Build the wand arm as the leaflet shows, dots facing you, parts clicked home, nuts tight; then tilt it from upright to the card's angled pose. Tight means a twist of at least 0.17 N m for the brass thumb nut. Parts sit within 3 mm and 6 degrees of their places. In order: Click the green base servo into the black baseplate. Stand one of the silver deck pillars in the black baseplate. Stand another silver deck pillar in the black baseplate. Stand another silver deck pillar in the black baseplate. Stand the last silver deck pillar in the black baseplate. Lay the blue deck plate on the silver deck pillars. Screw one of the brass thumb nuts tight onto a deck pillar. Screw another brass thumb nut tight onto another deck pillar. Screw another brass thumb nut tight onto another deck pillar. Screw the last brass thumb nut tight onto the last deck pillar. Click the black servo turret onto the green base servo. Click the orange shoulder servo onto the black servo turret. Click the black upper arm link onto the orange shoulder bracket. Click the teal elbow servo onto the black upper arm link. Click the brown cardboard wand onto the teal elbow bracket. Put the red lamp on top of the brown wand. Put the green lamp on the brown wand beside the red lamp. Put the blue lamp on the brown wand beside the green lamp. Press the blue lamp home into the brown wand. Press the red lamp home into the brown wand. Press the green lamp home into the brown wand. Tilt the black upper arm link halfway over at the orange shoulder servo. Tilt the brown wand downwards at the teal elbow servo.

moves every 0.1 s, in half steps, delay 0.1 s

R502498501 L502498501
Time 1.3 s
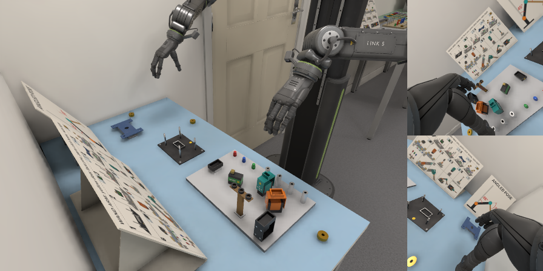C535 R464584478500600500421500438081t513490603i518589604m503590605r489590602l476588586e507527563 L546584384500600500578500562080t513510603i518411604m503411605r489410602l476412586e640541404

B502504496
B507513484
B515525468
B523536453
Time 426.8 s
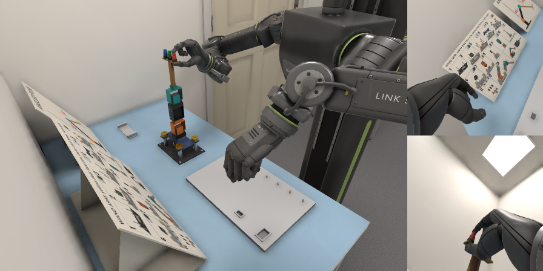C535 R478555428422504437497400498012t513522604i513557605m505537557r492534551l482533546e510580532 L516585337500600500596500529014t513479605i513442605m506464562r492466556l482467550e610545320

Rm500500498r500500498
Rt505541477m500500498r500500498l500501498
hold
hold
Rm500501499r499501499l500501499
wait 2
Rt502523492i504477491
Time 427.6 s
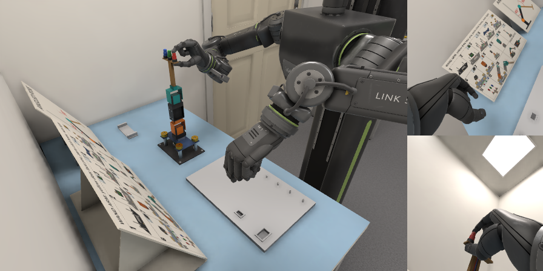C535 R478555428422504437497400498013t513522604i513557605m505538553r491535548l482535543e510580532 L516585337500600500596500529014t513479605i513442605m506464562r492466556l482467550e610545320

Rt500501500i500499500m500499500r501499500l500499500
Rt500499500i499501500
Rt499499500i499502500
Rt499499500i499502500
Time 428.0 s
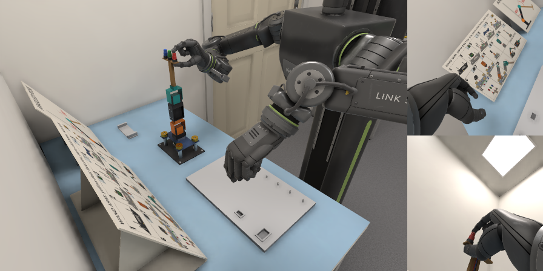C535 R478554428422504437497400498016t513519604i513558605m505537553r492534548l482534543e510580532 L516585337500600500596500529014t513479605i513442605m506464562r492466556l482467550e610545320

Ri500503500
Rt500491499i499508500m500500504r499500503l501500503
Ri499509500m500500505r500499503l500499503
Rt500494500i499505500m500501506r500500505l500499505
Ri500502500m500500505r500500504
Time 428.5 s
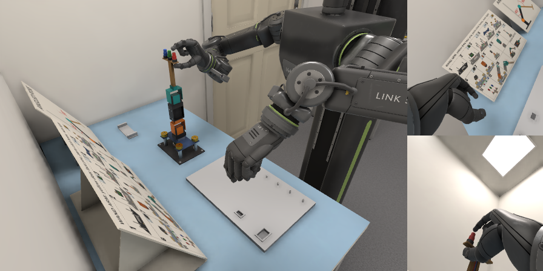C535 R478554428422504437497400498026t513512604i513565605m505536556r492533550l482534545e510580532 L516585337500600500596500529014t513479605i513442605m506464562r492466556l482467550e610545320

Rm500500504l501500503
hold
R505498504r500500502l500500501
R509500507l500500501
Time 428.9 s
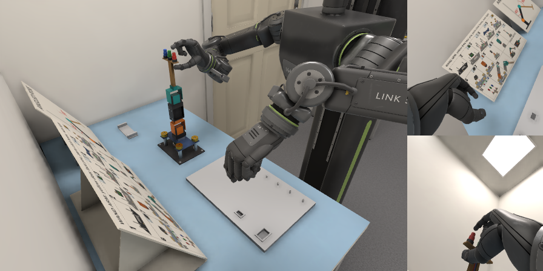C535 R478554428422504437497400498029t513510604i513567605m505537562r492533554l482533549e510580532 L516585337500600500596500529014t513479605i513442605m506464562r492466556l482467550e610545320

R517500513
R524500519
R518498524504500495500
R501494525512500487500
